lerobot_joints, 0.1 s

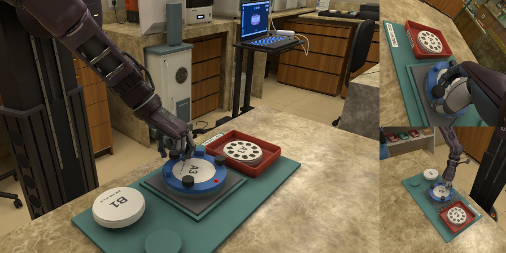R joints 99 41 -148 119 11 -43 112, 443 -155 64, -1 -1 -100, 97 26 -1, 34, tips 12 16 104, 20 63 106, 5 62 105, -8 34 55, -18 33 50. Torso joints 778. Base. Camera 699 -678 427, -34 82 -45, 92 39 0
{"j1.pos": 99.2, "j2.pos": 41.2, "j3.pos": -147.8, "j4.pos": 119.2, "j5.pos": 11.4, "j6.pos": -43.4, "j7.pos": 111.5, "grip.pos": 42, "thumb_x.pos": 12.5, "thumb_y.pos": 16.1, "thumb_z.pos": 104.2, "index_x.pos": 19.9, "index_y.pos": 62.6, "index_z.pos": 105.6, "middle_x.pos": 5.3, "middle_y.pos": 62.4, "middle_z.pos": 105.0, "ring_x.pos": -8.4, "ring_y.pos": 34.3, "ring_z.pos": 54.9, "little_x.pos": -17.7, "little_y.pos": 32.9, "little_z.pos": 49.9, "t1.pos": 778.4, "forward.pos": 0.0, "left.pos": 0.0, "turn_left.pos": 0.0}

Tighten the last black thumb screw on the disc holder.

{"j1.pos": 97.8, "j2.pos": 42.1, "j3.pos": -145.9, "j4.pos": 119.1, "j5.pos": 12.2, "j6.pos": -43.9, "j7.pos": 109.4, "grip.pos": 14, "thumb_x.pos": 12.5, "thumb_y.pos": 27.1, "thumb_z.pos": 104.2, "index_x.pos": 19.9, "index_y.pos": 49.6, "index_z.pos": 104.6, "middle_x.pos": 5.3, "middle_y.pos": 51.4, "middle_z.pos": 105.0, "ring_x.pos": -8.4, "ring_y.pos": 34.4, "ring_z.pos": 54.3, "little_x.pos": -17.4, "little_y.pos": 32.9, "little_z.pos": 49.9, "t1.pos": 780.2, "forward.pos": 0.0, "left.pos": -0.1, "turn_left.pos": 0.0}
